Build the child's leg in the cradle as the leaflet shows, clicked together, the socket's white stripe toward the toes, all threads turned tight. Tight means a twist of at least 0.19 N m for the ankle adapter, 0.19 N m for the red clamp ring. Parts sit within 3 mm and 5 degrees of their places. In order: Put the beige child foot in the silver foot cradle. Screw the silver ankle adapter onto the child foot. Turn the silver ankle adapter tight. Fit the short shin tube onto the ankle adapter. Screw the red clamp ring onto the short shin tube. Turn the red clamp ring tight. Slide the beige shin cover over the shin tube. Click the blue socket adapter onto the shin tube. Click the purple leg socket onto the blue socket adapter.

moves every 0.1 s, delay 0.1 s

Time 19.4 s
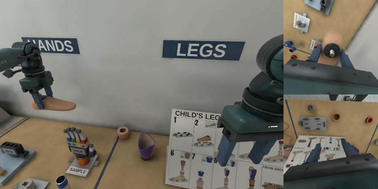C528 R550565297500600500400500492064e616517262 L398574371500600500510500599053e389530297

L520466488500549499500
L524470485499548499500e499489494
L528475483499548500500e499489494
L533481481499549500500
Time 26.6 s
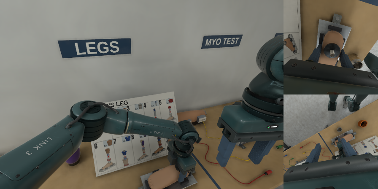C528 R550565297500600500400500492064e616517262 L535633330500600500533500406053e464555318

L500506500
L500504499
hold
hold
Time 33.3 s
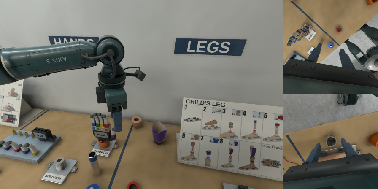C528 R597626284500600500402500518064e634547223 L480568330499600500533500406057e409523309

R500515501
R500530501
R500533501
R500528501e499502516
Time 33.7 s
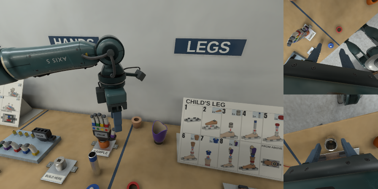C528 R597635284500600500402500518064e634548226 L480568330499600500533500406057e409523309

R499516501
hold
hold
hold
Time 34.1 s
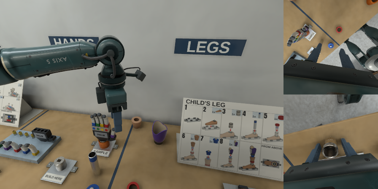C528 R597641285500600500402500518064e633548231 L480568330499600500533500406057e409523309

R500500500
R500500500500500500460
R500500500500500500460
R500500500500500500460
R500500500500500500460
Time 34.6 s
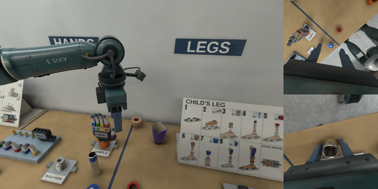C528 R597641285500600500402500518048e633548231 L480568330499600500533500406057e409523309

R500500500500500500461
hold
R500498500
R500484500
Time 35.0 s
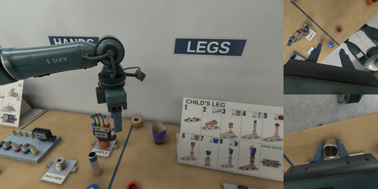C528 R597641285500600500402500518037e633548231 L480568330499600500533500406057e409523309

R501468502
R506456508500501500500
R513451517
R521457530500501500500
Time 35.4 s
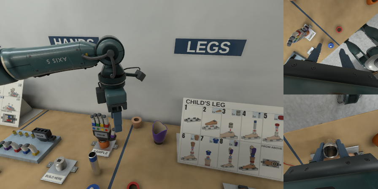C528 R598628286500600500402500518037e634546226 L480568330499600500533500406057e409523309

R528467541500501500500
R532477545500502500500
R531487543e495491531
R521504530501501499500
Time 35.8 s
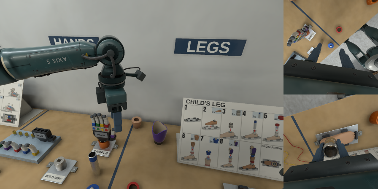C528 R609612302499600500402499521037e633543232 L480568330499600500533500406057e409523309

R511515516
R505513505
hold
hold
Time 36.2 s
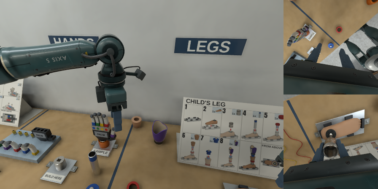C528 R616615311500600501402500521037e632542240 L479567330499600500533500406057e409523309

hold
R498502497498500500500
R497504494496500501500
R496505494496500501500
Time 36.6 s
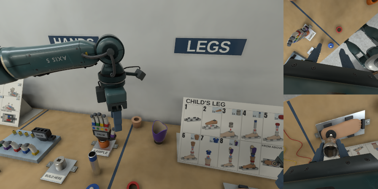C528 R615616310500600499402500521037e632542240 L480568330499600500533500406057e409523309

R496504494497500501500
R497504495497500501500
R498505496
R499506498499500500500
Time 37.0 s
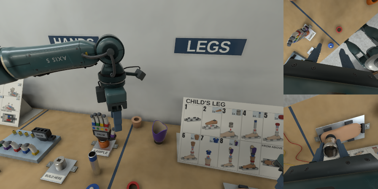C528 R614618308499600494402500521037e631542241 L480568330499600500533500406057e409523309

R500506499
R500506500
R500507500
R500507499
